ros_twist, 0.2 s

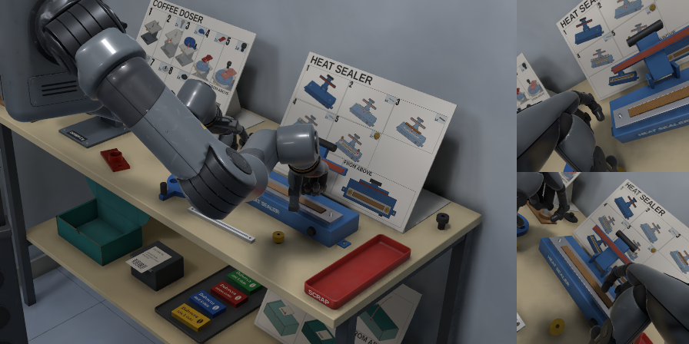R 527 -101 98, -2 3 -100, 74 67 0, 34, tips 17 12 112, 27 82 115, 6 44 75, -13 41 66. L 449 100 101, 2 -4 -100, -79 -61 1, 35, tips 17 -10 115, 27 -80 112, 6 -44 75, -13 -40 66. Base. Camera -170 -1378 1001, 37 79 -50, 91 -41 2

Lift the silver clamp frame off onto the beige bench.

right_twist: {linear: {x: 0.082, y: -0.016, z: 0.000}, angular: {x: 0.05, y: 0.03, z: -0.42}}
right_gripper: {position: 0.032}
right_thumb: {thumb_x: 0.000, thumb_y: 0.005, thumb_z: -0.010}
right_index: {index_x: 0.000, index_y: -0.007, index_z: -0.014}
right_middle: {middle_x: 0.000, middle_y: 0.005, middle_z: 0.001}
right_ring: {ring_x: 0.000, ring_y: 0.000, ring_z: 0.000}
left_twist: {linear: {x: 0.080, y: -0.009, z: -0.001}, angular: {x: -0.05, y: -0.09, z: -0.34}}
left_gripper: {position: 0.031}
left_thumb: {thumb_x: 0.001, thumb_y: -0.016, thumb_z: 0.000}
left_index: {index_x: -0.001, index_y: 0.019, index_z: -0.002}
left_middle: {middle_x: 0.000, middle_y: 0.000, middle_z: 0.000}
left_ring: {ring_x: 0.000, ring_y: 0.000, ring_z: 0.000}
cmd_vel: {linear: {x: 0.000, y: 0.000}, angular: {z: 0.00}}
